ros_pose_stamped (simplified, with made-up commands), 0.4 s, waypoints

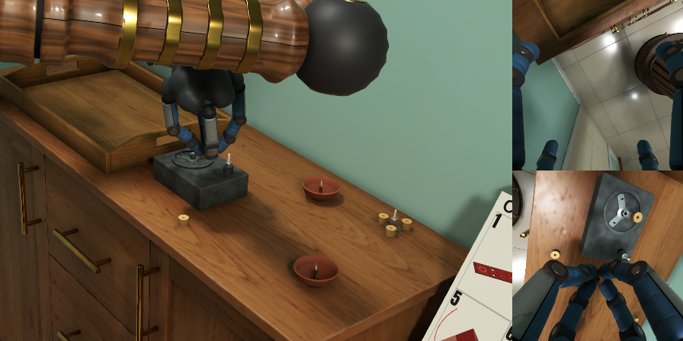R 667 -32 129, 23 8 -97, 84 -52 16, 11, tips 0 -15 179, 16 0 179, 0 16 179, -16 -1 178. L 477 555 365, 5 -3 -100, 26 -96 4, 195, tips 0 110 179, 110 0 179, 0 -110 179, -110 0 179. Camera -202 -1023 758, 63 63 -45, 73 -68 7
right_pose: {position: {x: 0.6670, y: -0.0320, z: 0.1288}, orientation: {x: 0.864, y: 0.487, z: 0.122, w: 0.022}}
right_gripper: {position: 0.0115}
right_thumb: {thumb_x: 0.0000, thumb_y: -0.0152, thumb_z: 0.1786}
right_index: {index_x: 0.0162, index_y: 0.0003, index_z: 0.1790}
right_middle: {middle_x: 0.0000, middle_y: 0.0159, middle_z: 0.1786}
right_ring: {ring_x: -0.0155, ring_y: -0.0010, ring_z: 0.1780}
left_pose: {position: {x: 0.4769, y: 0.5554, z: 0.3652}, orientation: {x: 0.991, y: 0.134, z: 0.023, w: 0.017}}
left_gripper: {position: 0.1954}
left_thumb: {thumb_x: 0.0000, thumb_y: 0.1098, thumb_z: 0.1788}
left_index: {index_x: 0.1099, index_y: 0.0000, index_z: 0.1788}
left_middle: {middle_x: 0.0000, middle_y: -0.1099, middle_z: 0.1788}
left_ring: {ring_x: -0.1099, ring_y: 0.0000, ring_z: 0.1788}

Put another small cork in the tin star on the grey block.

right_pose: {position: {x: 0.7143, y: 0.0670, z: 0.1260}, orientation: {x: 0.815, y: 0.580, z: 0.000, w: 0.002}}
right_gripper: {position: 0.0000}
right_thumb: {thumb_x: 0.0000, thumb_y: -0.0036, thumb_z: 0.1721}
right_index: {index_x: -0.0019, index_y: -0.0007, index_z: 0.1680}
right_middle: {middle_x: -0.0001, middle_y: -0.0013, middle_z: 0.1686}
right_ring: {ring_x: -0.0005, ring_y: 0.0005, ring_z: 0.1690}
left_pose: {position: {x: 0.4767, y: 0.5563, z: 0.3645}, orientation: {x: 0.991, y: 0.134, z: 0.022, w: 0.018}}
